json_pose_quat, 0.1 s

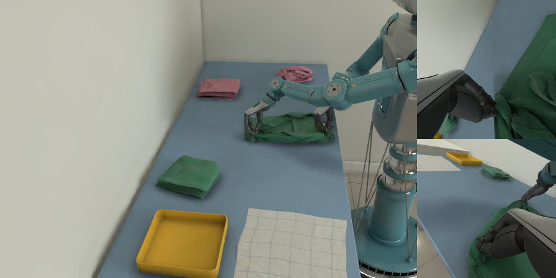R 339 36 47, -22 36 -91, 92 38 -7, 0, tips 13 46 123, 21 46 124, 2 49 127. L 643 67 43, -3 34 -94, -100 -10 0, 0, tips 16 -38 125, 22 -50 126, 5 -48 124. Base. Camera 508 1650 966, 18 -84 -52, -98 -18 -4
{"right": {"position": [0.339, 0.036, 0.047], "rotation": [0.194, -0.548, -0.809, -0.090], "gripper": 0.000, "thumb": [0.013, 0.046, 0.123], "index": [0.021, 0.046, 0.124], "middle": [0.002, 0.049, 0.127]}, "left": {"position": [0.643, 0.067, 0.043], "rotation": [0.118, -0.729, 0.662, 0.128], "gripper": 0.000, "thumb": [0.016, -0.038, 0.125], "index": [0.022, -0.050, 0.126], "middle": [0.005, -0.048, 0.124]}, "base": [0.000, 0.000, 0.000]}

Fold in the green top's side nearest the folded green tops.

{"right": {"position": [0.339, 0.031, 0.036], "rotation": [0.217, -0.546, -0.803, -0.104], "thumb": [0.020, 0.077, 0.105], "index": [0.018, 0.026, 0.114], "middle": [0.006, 0.035, 0.118]}, "left": {"position": [0.644, 0.063, 0.032], "rotation": [0.127, -0.728, 0.660, 0.140], "thumb": [0.020, -0.077, 0.105], "index": [0.018, -0.025, 0.112], "middle": [0.005, -0.040, 0.119]}}
